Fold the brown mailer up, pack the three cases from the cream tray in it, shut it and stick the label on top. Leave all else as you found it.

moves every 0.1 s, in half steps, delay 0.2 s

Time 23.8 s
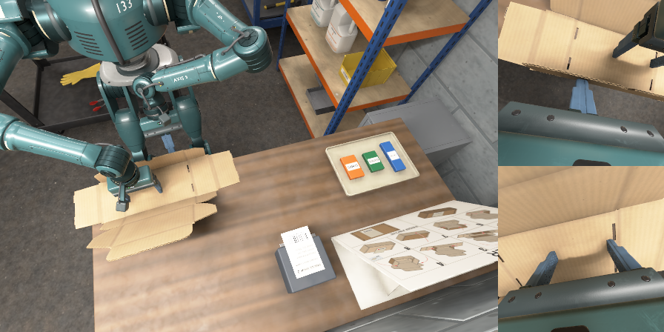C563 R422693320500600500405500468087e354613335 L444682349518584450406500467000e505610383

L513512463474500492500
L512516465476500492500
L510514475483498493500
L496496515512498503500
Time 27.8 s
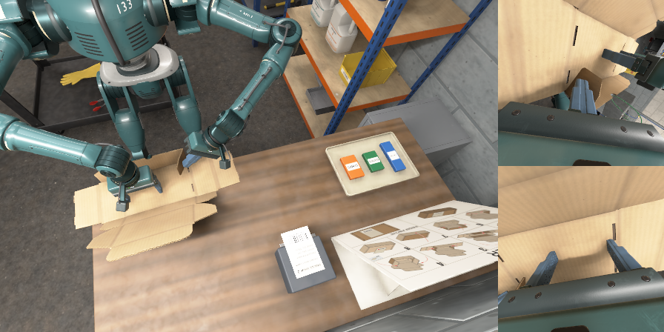C563 R422693320500600500405500468087e354613335 L450685343433571479432430479000e529626413

L550500469499500507500
L590500457497498508500
L603500461495496504500
L604502450493492503500
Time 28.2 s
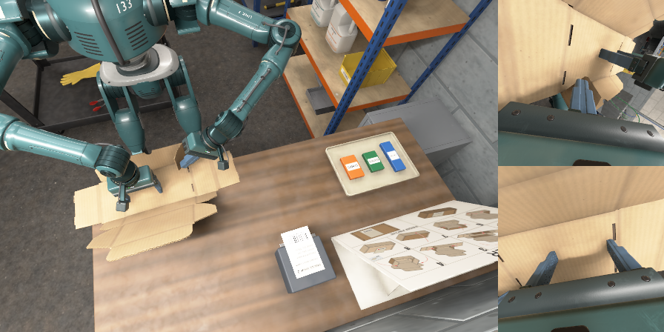C563 R422693320500600500405500468087e354613335 L454684341431569478434427479000e529626414

L602502431489490505500e496514497
L593504417489490505500e487512473
L592504409489488505500e479516457
L546506411491492504500
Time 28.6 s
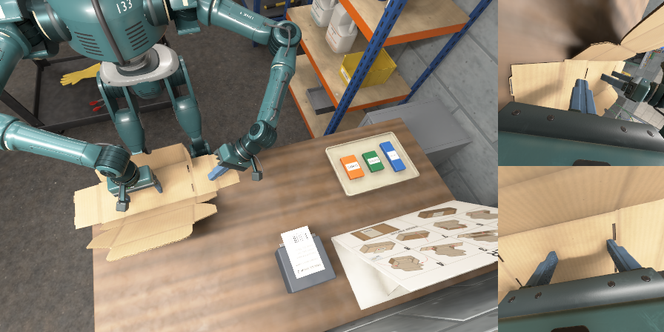C563 R422693320500600500405500468087e354613335 L476684329430564470438424481000e529630417

L486510416496496502500
L464508440
L481504474
hold
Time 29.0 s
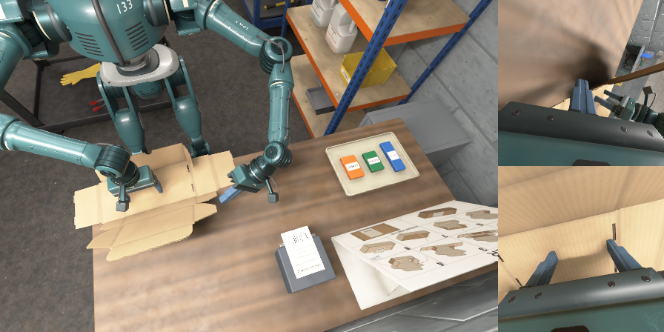C563 R422693320500600500405500468087e354613335 L481685310429561464441421482000e521634402

hold
L485502514
L470500534
L469500551
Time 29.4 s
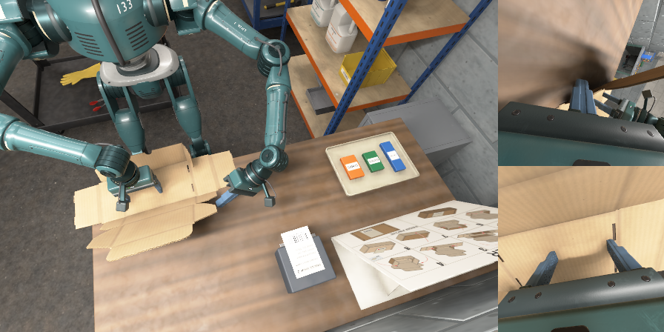C563 R422693320500600500405500468087e354613335 L479685311430561463441421482000e522634403

L472500558e528486544
L467502551502500499500
L456502543502500495500
L446504526504502489500
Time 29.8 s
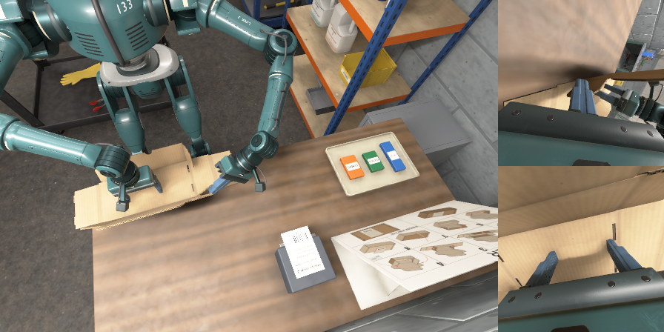C563 R422693320500600500405500467087e354613335 L473684322430562463441422481000e528631413

L443504505506502486500
L442502481505500487500
L447504463503500492500
L459504451e469494444
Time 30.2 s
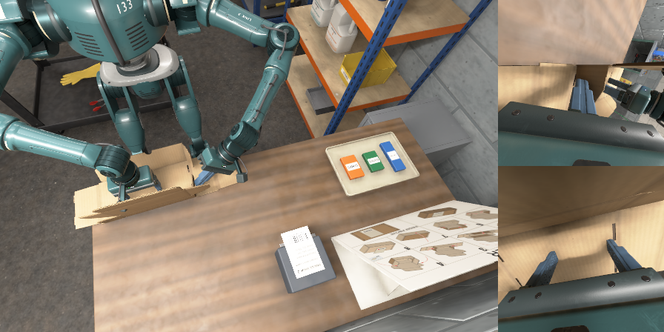C563 R422693320500600500405500467087e354613335 L461685325436569465434428479000e526627409

L472502451
L499498503499500503500
L528498562498500505500
L564500582501500502500
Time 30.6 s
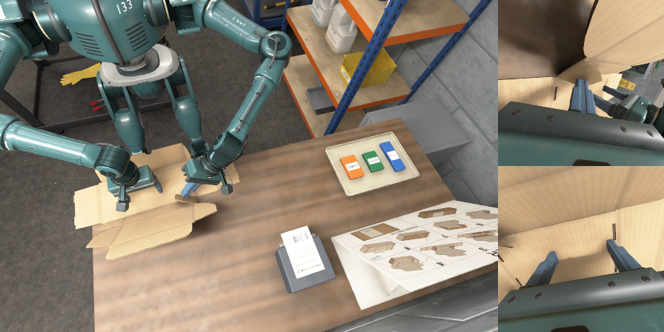C563 R422693320500600500405500467087e354613335 L454685317437570466433429479000e522626401

L585498575505502496500
L596498574512506488500e532474576
L600498583517508481500
L599496585518510478500
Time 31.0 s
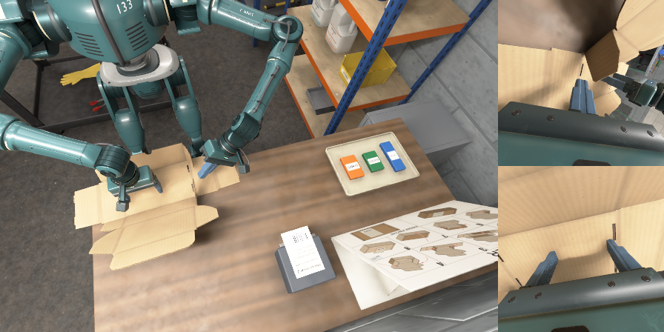C563 R422693320500600500405500467087e353613335 L471684337439573469430432478000e532624421

L597502586520508477500
L576528583517506481500
L548550572513506485500
L524542544
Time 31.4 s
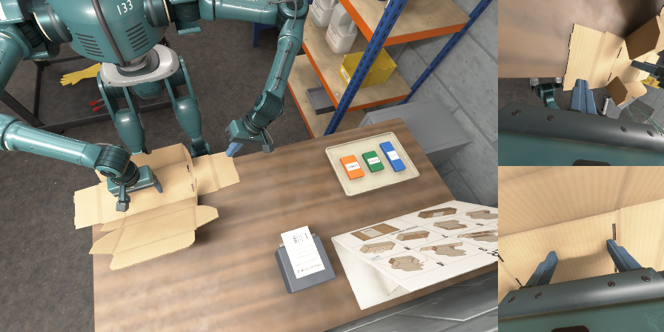C563 R422693320500600500405500467087e353613335 L489684353449583480421445474000e535620433

hold
L502504499
hold
L501504497
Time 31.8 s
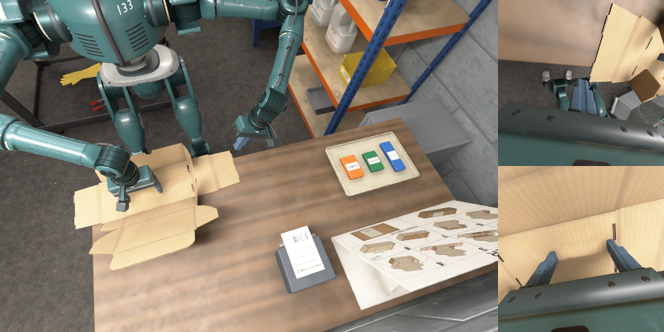C563 R422693320500600500405500467087e353613335 L493690362452586484417450474000e535621440

L495522494
L488542493
L484544490e497506475
L483536488
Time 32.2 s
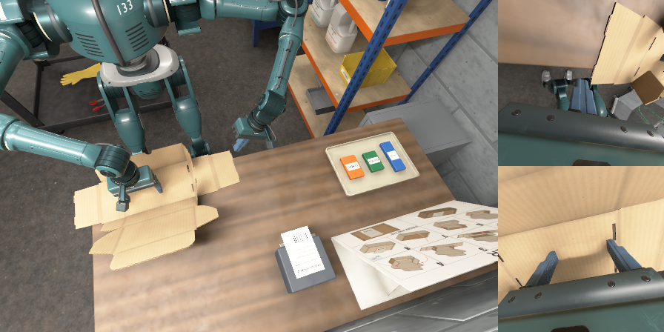C563 R422693320500600500405500467087e353613335 L492693361452587485417450474000e535621439

L485514483
L487492482
L488456484
L487432486
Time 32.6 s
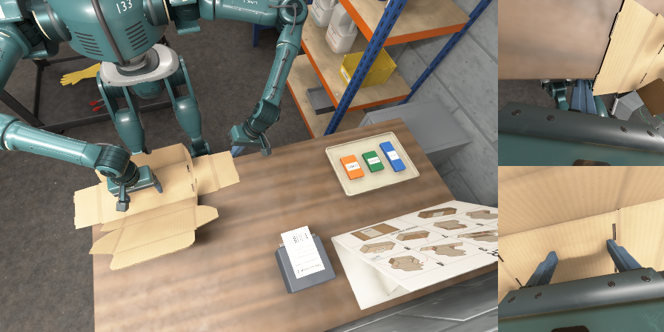C563 R422693320500600500405500467087e354613335 L489698359452586485417450474000e534623434

L478422482
L467426478
L456434479
L449436478e497478470
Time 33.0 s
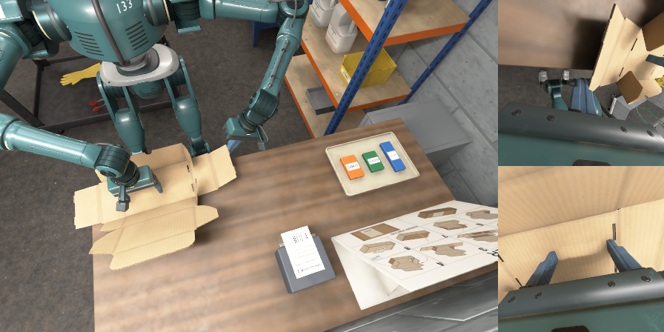C563 R422693320500600500405500467087e354613335 L485684356453587485417450474000e535620434

L442444477e492476464
L438452477e491480458
L431458478e485480451
L428466475e484482448
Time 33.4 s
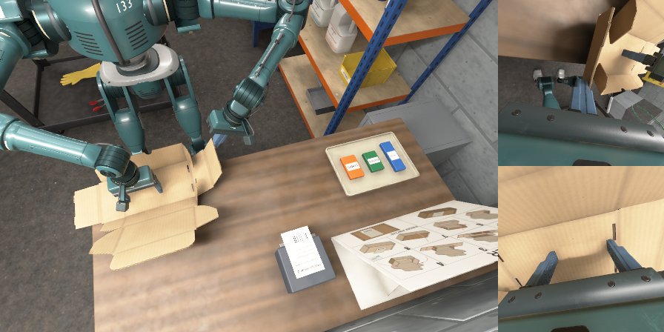C563 R422693320500600500405500467088e354613335 L473670351453587485417450474000e533614426

L425476474e479488443
L427486473e477488442
L431496476e477492447
L439504479e477496453
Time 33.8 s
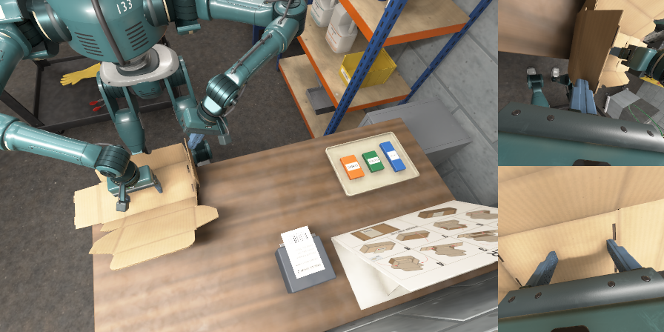C563 R422693320500600500405500467088e354613335 L457664346453587485417450474000e529611413

L449510482e478500459
L456514483e478498464
L462518485e480504468
L472516487e488502479
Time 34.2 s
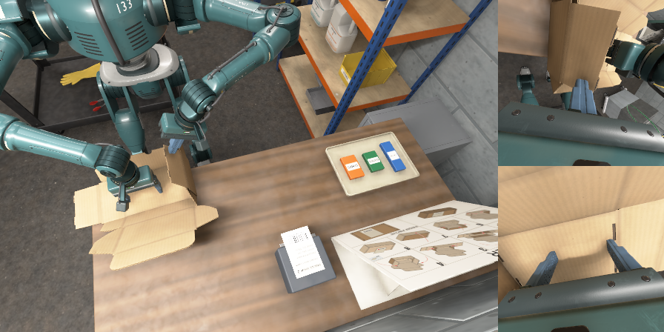C563 R422693320500600500405500467088e354613335 L446665343453587485417450474000e525610406

L512486501e504496509
L555454513e527486547
L582446523
L582456523
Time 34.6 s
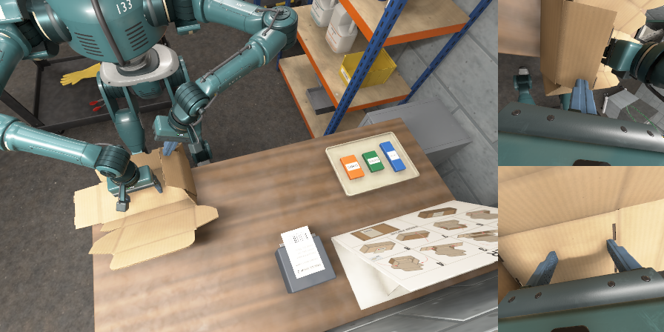C563 R422693320500600500405500467088e354613335 L445664343453587485417450474000e523610402

L552476515
hold
hold
hold
